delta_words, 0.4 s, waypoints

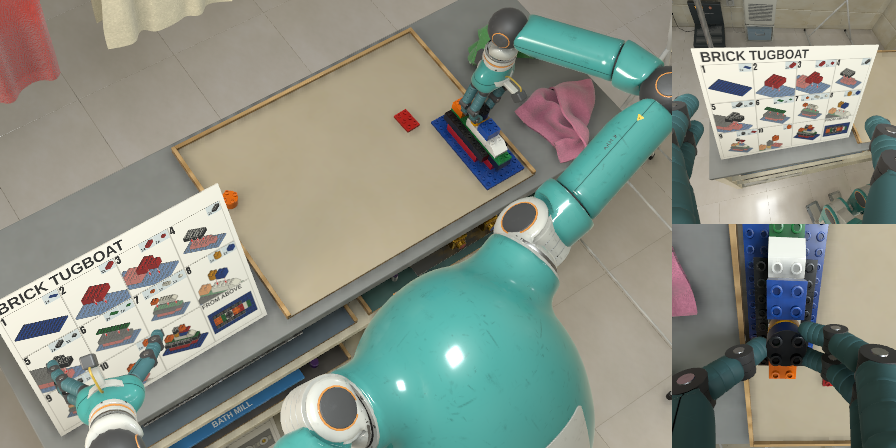R 370 1600 1149, -2 100 -2, -78 -3 -62, 22, tips 0 -20 145, 12 19 147, -12 19 146. L -254 1341 518, -22 58 78, 93 -11 35, 126, tips 0 75 145, 12 -74 147, -12 -74 147. Base. Camera 1720, 4 87 48, 100 -5 0

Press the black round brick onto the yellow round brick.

R right 1 down 11 away 1 tipnear 1 tipleft 1 close 15t500526487i500477491m500478491 L right 0 B500500500
